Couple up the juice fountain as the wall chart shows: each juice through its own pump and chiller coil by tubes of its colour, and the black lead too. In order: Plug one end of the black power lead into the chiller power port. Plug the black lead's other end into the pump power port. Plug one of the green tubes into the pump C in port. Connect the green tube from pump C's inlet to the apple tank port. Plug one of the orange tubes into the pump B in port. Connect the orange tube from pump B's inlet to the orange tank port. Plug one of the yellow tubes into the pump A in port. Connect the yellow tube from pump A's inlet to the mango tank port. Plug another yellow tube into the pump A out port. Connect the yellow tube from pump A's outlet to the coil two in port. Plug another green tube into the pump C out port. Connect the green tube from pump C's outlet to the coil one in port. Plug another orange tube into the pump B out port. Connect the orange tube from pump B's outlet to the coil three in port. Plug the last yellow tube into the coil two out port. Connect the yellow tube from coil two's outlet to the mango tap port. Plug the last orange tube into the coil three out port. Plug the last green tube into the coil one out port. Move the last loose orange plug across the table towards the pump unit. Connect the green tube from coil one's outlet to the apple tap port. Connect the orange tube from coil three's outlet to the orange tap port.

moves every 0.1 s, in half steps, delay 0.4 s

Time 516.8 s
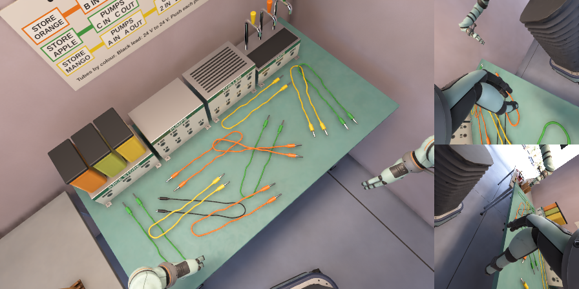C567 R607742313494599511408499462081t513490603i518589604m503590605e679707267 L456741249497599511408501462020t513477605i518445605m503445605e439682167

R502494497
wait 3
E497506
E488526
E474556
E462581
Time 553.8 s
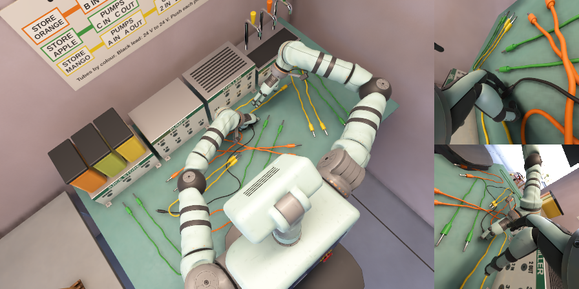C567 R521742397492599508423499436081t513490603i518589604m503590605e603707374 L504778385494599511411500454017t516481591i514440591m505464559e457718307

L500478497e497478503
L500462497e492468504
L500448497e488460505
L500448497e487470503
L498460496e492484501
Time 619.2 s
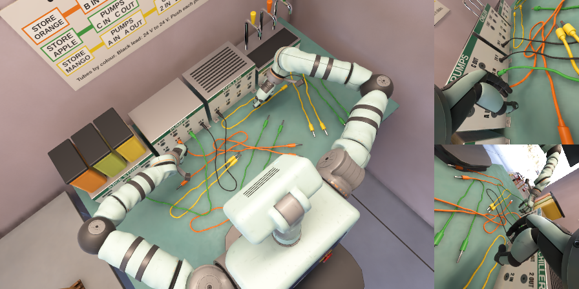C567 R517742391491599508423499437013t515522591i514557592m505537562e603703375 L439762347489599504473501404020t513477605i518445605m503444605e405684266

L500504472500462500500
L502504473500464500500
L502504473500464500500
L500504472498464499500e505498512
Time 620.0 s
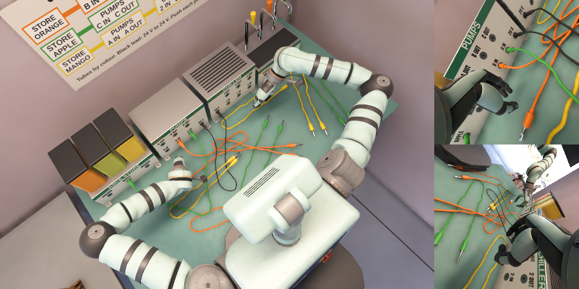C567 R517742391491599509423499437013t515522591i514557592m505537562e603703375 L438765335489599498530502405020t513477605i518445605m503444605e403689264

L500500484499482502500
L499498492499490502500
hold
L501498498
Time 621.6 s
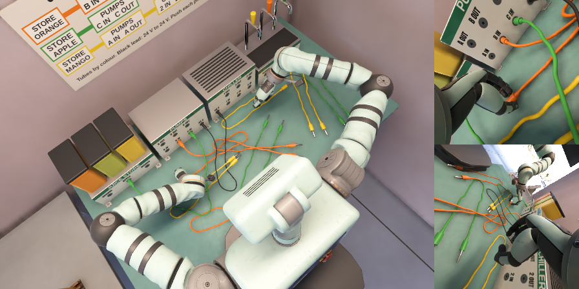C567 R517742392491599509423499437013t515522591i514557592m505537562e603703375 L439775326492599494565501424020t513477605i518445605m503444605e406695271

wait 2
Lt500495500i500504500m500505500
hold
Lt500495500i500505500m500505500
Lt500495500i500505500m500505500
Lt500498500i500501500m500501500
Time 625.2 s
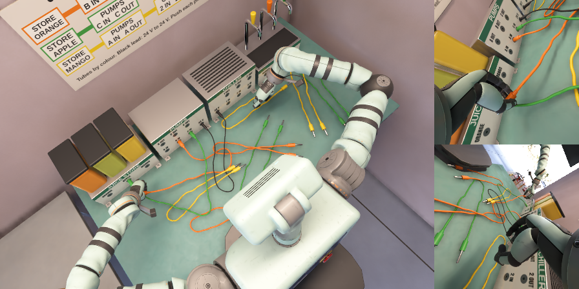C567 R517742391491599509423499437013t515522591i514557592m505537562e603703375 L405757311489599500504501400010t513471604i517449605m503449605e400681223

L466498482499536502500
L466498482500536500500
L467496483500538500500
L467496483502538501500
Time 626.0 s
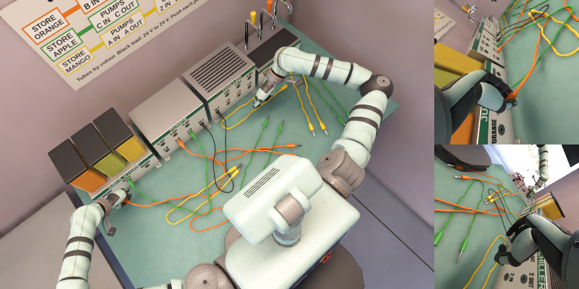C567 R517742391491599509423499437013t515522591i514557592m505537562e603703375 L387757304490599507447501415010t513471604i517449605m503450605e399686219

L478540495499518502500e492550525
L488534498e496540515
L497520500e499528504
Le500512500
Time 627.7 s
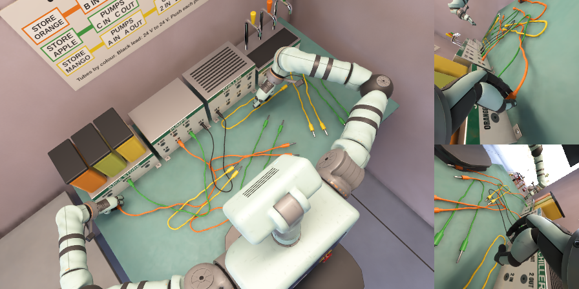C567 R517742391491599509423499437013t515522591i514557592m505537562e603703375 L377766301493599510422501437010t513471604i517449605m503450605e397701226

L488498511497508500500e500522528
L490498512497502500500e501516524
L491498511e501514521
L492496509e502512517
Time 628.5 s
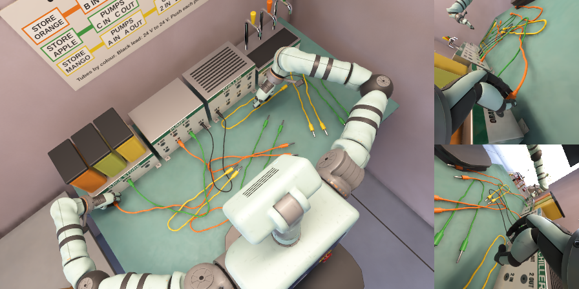C567 R517742391491599509423499437013t515522591i514557592m505537562e603703375 L373766305496600508417501444010t513471604i517449605m503450605e397706235

hold
hold
L501498498
hold
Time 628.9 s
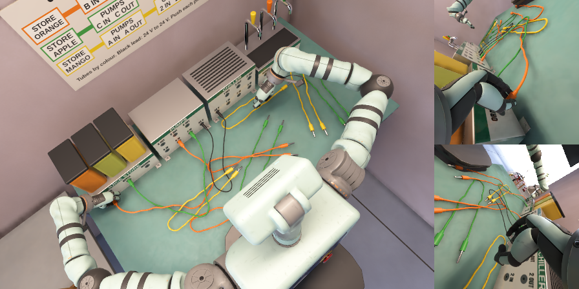C567 R517742391491599509423499437013t515522591i514557592m505537562e603703375 L373766305496600508417501444010t513471604i517449605m503450605e397707236

hold
hold
hold
hold
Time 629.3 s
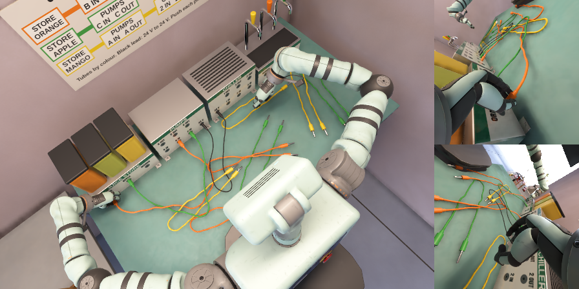C567 R517742391491599509423499437013t515522591i514557592m505537562e603703375 L373766305496600508417501444010t513471604i517449605m503450605e397707236

Lt498483494i500512496
hold
hold
Lt499490497i500507498m500504499
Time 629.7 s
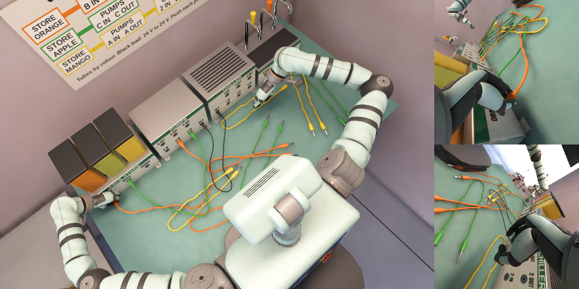C567 R517742391491599509423499437013t515522591i514557592m505537562e603703375 L373766305496600508417501444010t513471604i517449605m503450605e397707236

Lt500499500i500501500m500501500
L500496500t500501500i500499500m500499500
Lt500501500i499498500m500498500
Lt499502499i499498499m500498499
Lt499503500i500498500m500497500
Lt500503500i500497500m500497500
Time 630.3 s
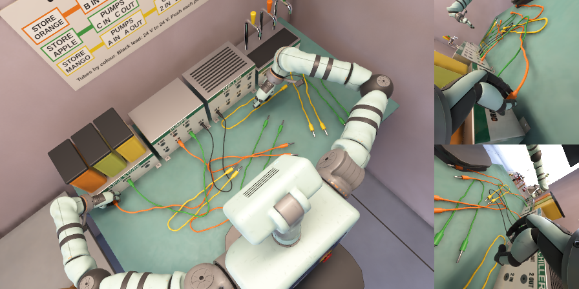C567 R517742391491599509423499437013t515522591i514557592m505537562e603703375 L373766305496600508417501444011t513472605i518448605m503449605e397707236

Li500498500
Lt500502500i500499500
hold
hold
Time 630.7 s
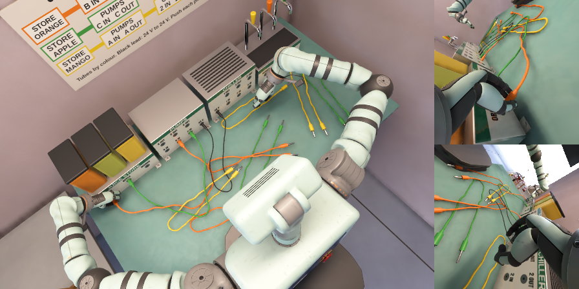C567 R517742391491599509423499437013t515522591i514557592m505537562e603703375 L373766306496600508417501444016t513474604i517446605m503447605e397707236

hold
Lm500499500
hold
L503498497502498501500e501508493
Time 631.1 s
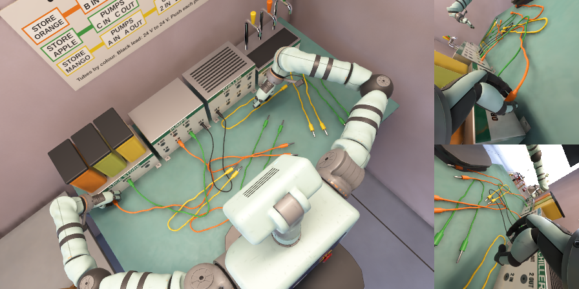C567 R517742391491599509423499437013t515522591i514557592m505537562e603703375 L373766306496600508417501444021t513477605i517444605m503444605e397707236

L507498495503496503500e501510483
L511496491506494502500e500504472
L512496486507492504500
L513498487506490505500
L512498489505492504500
L508496494504496501500
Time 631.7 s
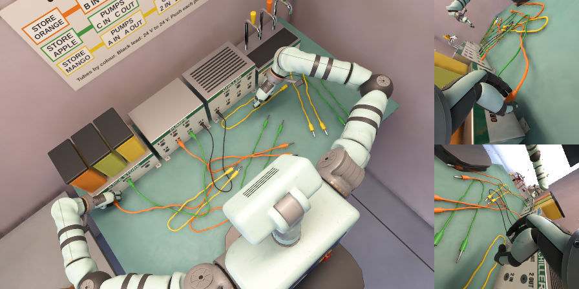C567 R517742391491599509423499437013t515522591i514557592m505537562e603703375 L373766305494599509418501442021t513477605i517444605m503444605e397708234

hold
L501498498
hold
hold
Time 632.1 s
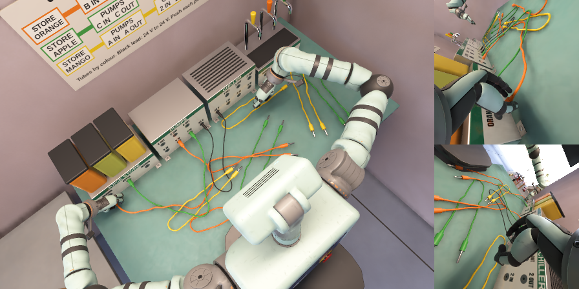C567 R517742391491599509423499437013t515522591i514557592m505537562e603703375 L375766303490599513422501437021t513477605i517444605m503444605e397707226

Lt500495500i500505500m500505500
L504498498499498502500
Lt500495500i500505500m500505500
Lt500495500i500506500m500505500
Lt500496500i500505500m500505500
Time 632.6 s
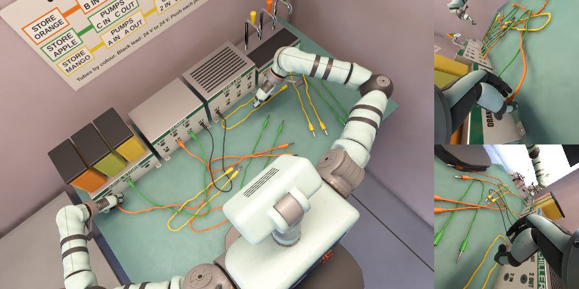C567 R517742391491599509423499437013t515522591i514557592m505537562e603703375 L376766303491599514422501437021t513477605i517444605m503444605e397707225

Lt500495500i500506500m500501500
Lt500500499i500506500
L500496500
L496496502t501482493i499512495m501508497
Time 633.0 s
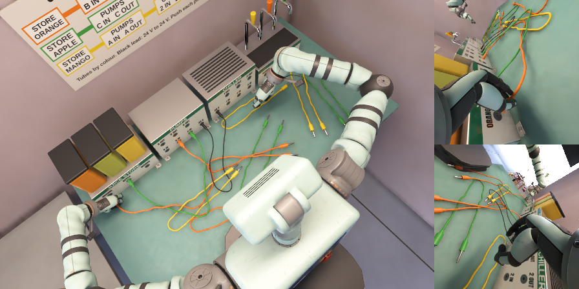C567 R517742391491599509423499437013t515522591i514557592m505537562e603703375 L376766303490599513423500436010t513472605i517450606m503449605e397706225

L493496505t504466484i498521488m501513494
L489496509t506457473i498528481m501517491
L487496513
L484498516i497528482
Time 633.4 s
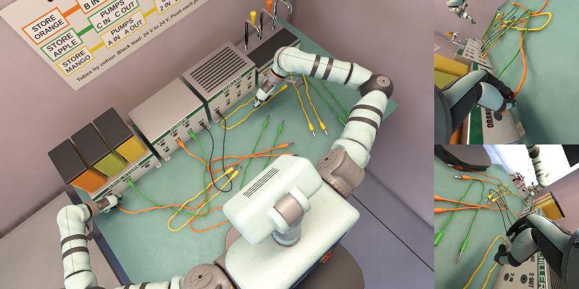C567 R517742391491599509423499437013t515522591i514557592m505537562e603703375 L376766303490599513423500436007t513472604i517455606m503450606e397706225

L483498520
L482494521
L482494521
L485490518
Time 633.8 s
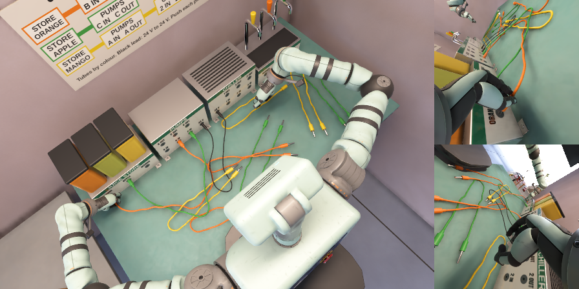C567 R517742391491599509423499437013t515522591i514557592m505537562e603703375 L374766304490599513423501437002t515468604i518455605m502451605e397707227

hold
hold
hold
hold
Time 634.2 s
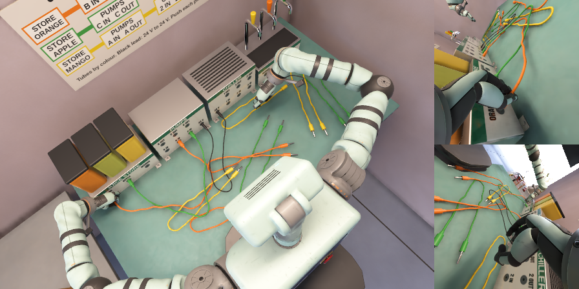C567 R517741391491599509423499436013t515522591i514557592m505537562e603703375 L373767306491599512422500437000t521465603i518456605m502451605e397709231

hold
hold
L498484512t499466477
L503482505t497472482i497521487m502513493
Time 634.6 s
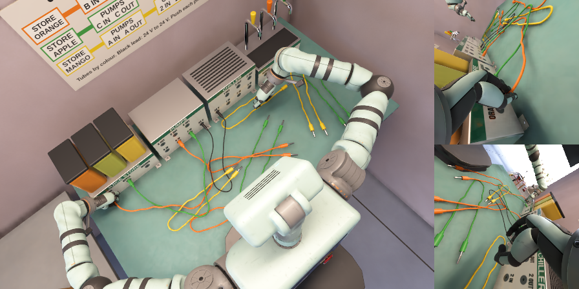C567 R517741391491599509423499437013t515522591i514557592m505537562e603703375 L372768306490599512422500438000t522463602i519456605m502451605e397709231

Lt495490495i499506496m501504497
Lt492510501i500491500m500494499
Lt491515502i501487501m500492500
L502482507t490516502i500487501m501493500
L504490498t489511501i499491501
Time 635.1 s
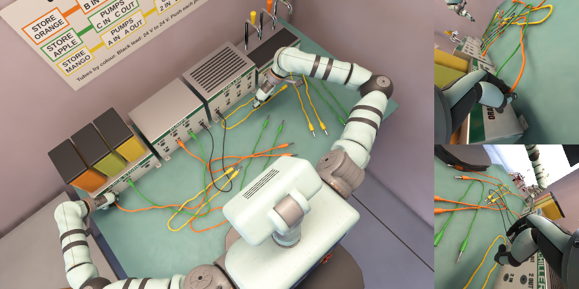C567 R517742391491599509423499437013t515522591i514557592m505537562e603703375 L372768306490599512422500437000t521463602i518457605m502452605e397709230

L508496491t496504500i499498500m500499500
L510496488t500499500i499501500
L510496488t502497500
L506496492
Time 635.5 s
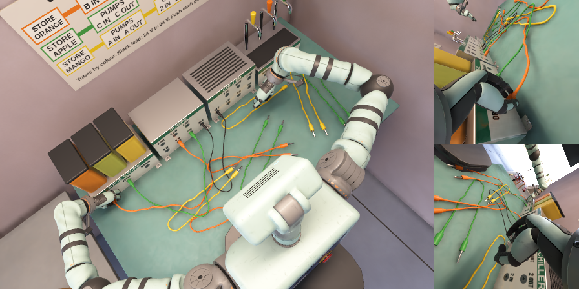C567 R517742391491599509423499437013t515522591i514557592m505537562e603703375 L372766307490599513423501437016t517475604i519447605m503446605e397708230

hold
Lt501499500
hold
hold
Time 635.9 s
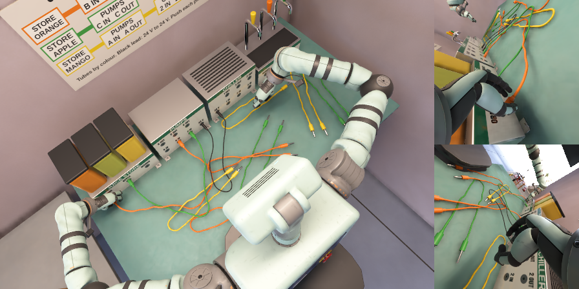C567 R517742391491599509423499437013t515522591i514557592m505537562e603703375 L374766305490599513423500436023t511479605i518443605m503443605e397707227

hold
hold
L501496498
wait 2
Lt500495500i500505500m500504500
L503498497501502498500
Lt500495500i500505500m500504500
Lt500495500i500505500m500504500
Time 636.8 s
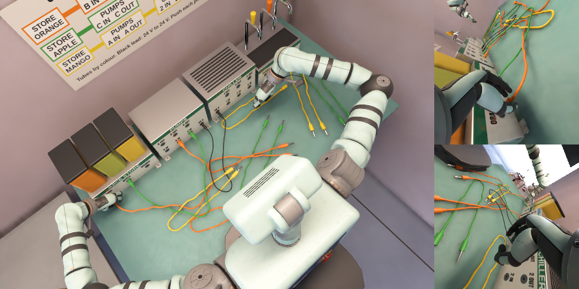C567 R517742391491599509423499437013t515522591i514557592m505537562e603703375 L374766305490599513423500436022t513478605i518443605m503443605e397707227

Lt500495500i500505500m500504500
Lt500500499i500506500m500504500
Lt500500499i500506500m500505500
Li500506500m500499500
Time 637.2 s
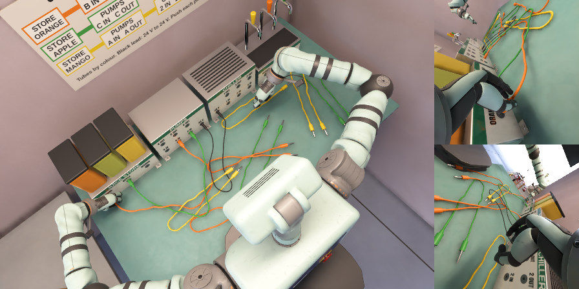C567 R517742391491599509423499437013t515522591i514557592m505537562e603703375 L375766304491599513422501437013t513473605i518448605m503447605e397708227

L497498503i500504499m500501500
L492498506t502482494i499512494m501506497
L493496505t503468485i498521488m501512495
L495496503t504460476i497527482m501514492
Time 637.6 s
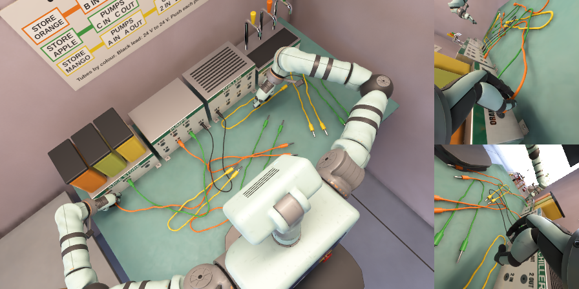C567 R517742391491599509423499437013t515522591i514557592m505537562e603703375 L375766304491599513422501437007t513473604i518455606m503451606e397708227

Lt504460474i497529481m500515492
L497496503
L499498504
L499500504
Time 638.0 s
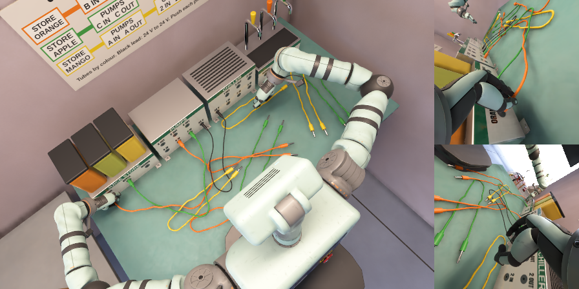C567 R517742391491599509423499437013t515522591i514557592m505537562e603703375 L374766305491599513422501437004t515470604i518455606m504452605e397708228

L497500503
L497502503
L496502502
hold
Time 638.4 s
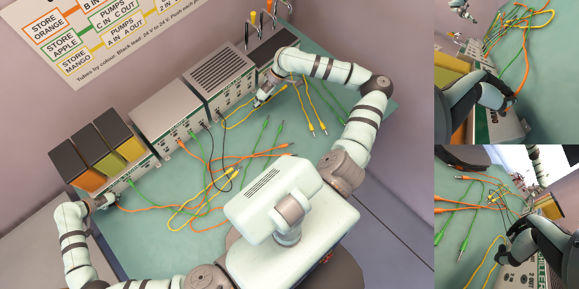C567 R517742391491599509423499437013t515522591i514557592m505537562e603703375 L374766305491599513422501437003t517469604i518456606m508453605e397708229

L495500503
L493498502
L495498503
hold
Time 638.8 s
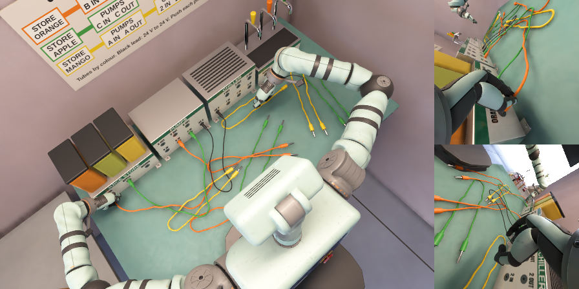C567 R517742391491599509423499437013t515522591i514557592m505537562e603703375 L374766305491599513422501437003t517469604i518456606m508453605e397708229

L495496503
hold
L496498505
hold
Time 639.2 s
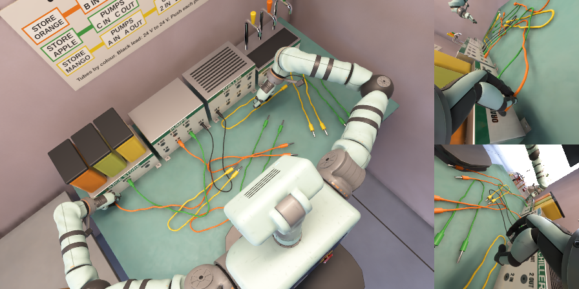C567 R517742391491599509423499437013t515522591i514557592m505537562e603703375 L374766305491599513422501437003t517469604i518456606m508452605e397708229

L495498503
L491500508
L488500514
L486500517
L485500518
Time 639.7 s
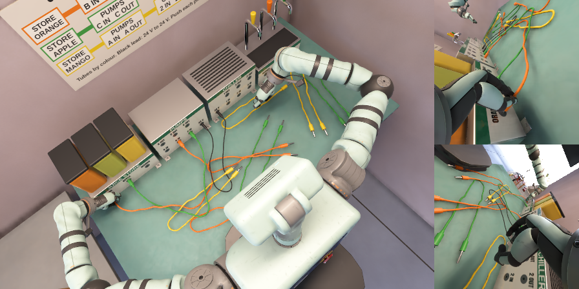C567 R517742391491599509423499437013t515522591i514557592m505537562e603703375 L374766305491599513422501437003t517469604i518456606m508453605e397708229

L488500514
hold
hold
hold
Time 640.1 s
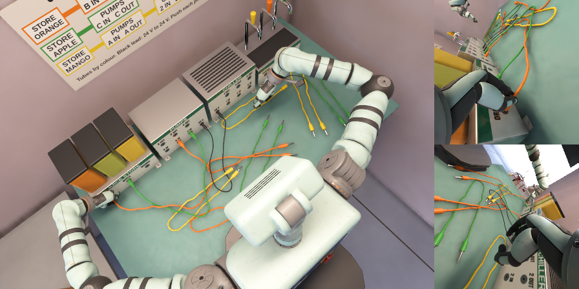C567 R517742391491599509423499437013t515522591i514557592m505537562e603703375 L372766307491599513422501437003t518469604i518456606m508453605e397709232

L496500502t502462476i497528483
L498500499t499473486i498518490m496509495
Lt496494498i499500498m496499499
Lt495506501i500490500m497493500
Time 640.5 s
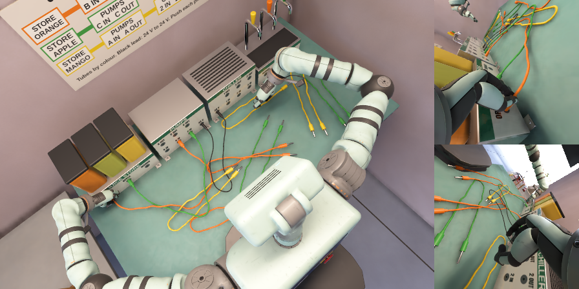C567 R517742391491599509423499437013t515522591i514557592m505537562e603703375 L372766308491599513422501437003t518469604i518456606m508453605e397709233

Lt494508500i500489499m498492500
L500496503t494509501i500490500m499493501
L504484498t494507500i500496500m499497500
L509470492t498502500
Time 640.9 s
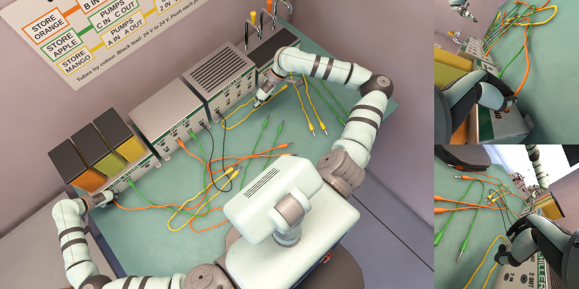C567 R517742391491599509423499437013t515522591i514557592m505537562e603703375 L372766307491599513422501437004t518470604i518454606m505452605e397709232

L525458492500506500500t500499500i500501500m500501500
L544454497500514500500t501498500
L570470509498524499500
L592488517498532499500t501499500
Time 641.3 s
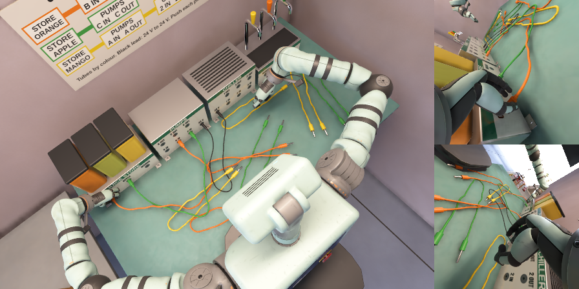C567 R517742392491599508423499437013t515522591i514557592m505537562e603703375 L372764308491599513422501437023t511479605i518444605m503444605e397709231

L601496519498536499500
L604498519498538496500
L606498520498538496500e499502533
L603498520497538497500
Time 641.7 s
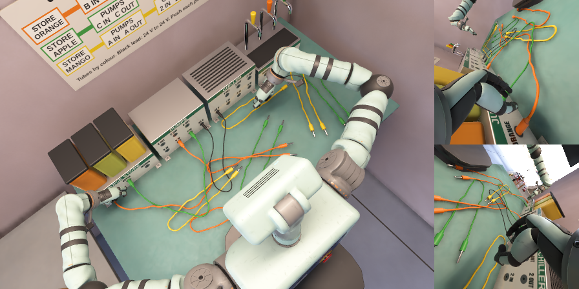C567 R517742391491599509423499437013t515522591i514557592m505537562e603703375 L384757309492599514414501448020t512477604i518444605m503444605e397704228

L603498520498538499500
L604498519498538499500
L604496519498538499500
L603496520498536499500
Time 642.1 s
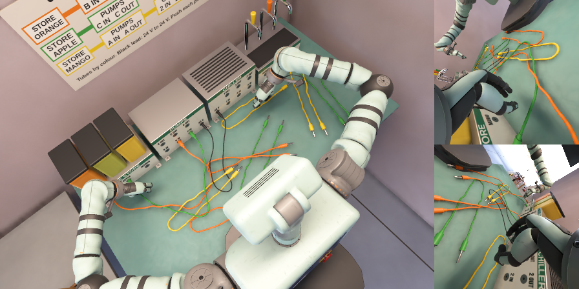C567 R517742391491599509423499437013t515522591i514557592m505537562e603703375 L407757313497599514403501474020t512477605i518444605m503444605e397705232

L603498520497536500500
L603498520497536500500
L601498519498536499500
L602496518498538499500e530504582
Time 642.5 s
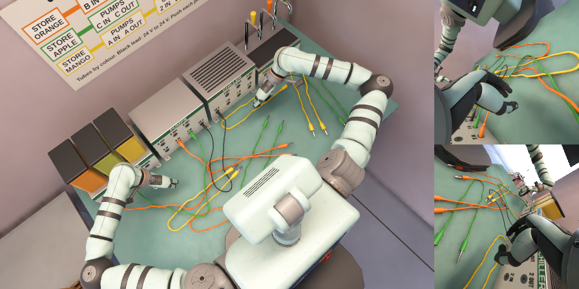C567 R517742391491599509423499437013t515522591i514557592m505537562e603703375 L427757317501599513400501500020t512477605i518444605m503444605e397707243

L602496518498538499500e538500586
L601496519498536499500
L601498519499536502500
L598502519499534502500
